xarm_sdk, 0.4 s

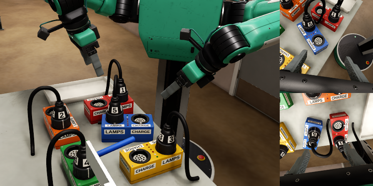R 569 -207 225, -21 24 -95, -76 -65 1, 80. L 569 38 188, -28 -55 -78, -89 45 0, 90. Camera 1326 69 567, -87 -15 -47, -20 98 5
right.set_servo_cartesian([568.6, -206.8, 225.2, 179.7, 18.7, -49.3])
right.set_gripper_position(618)
left.set_servo_cartesian([569.5, 38.2, 188.2, 179.7, -38.4, -116.4])
left.set_gripper_position(695)

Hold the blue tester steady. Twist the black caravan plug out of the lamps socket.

right.set_servo_cartesian([581.1, -178.2, 195.7, 180.0, 25.5, -67.7])
left.set_servo_cartesian([548.7, 8.5, 130.5, 179.8, -54.3, -90.8])
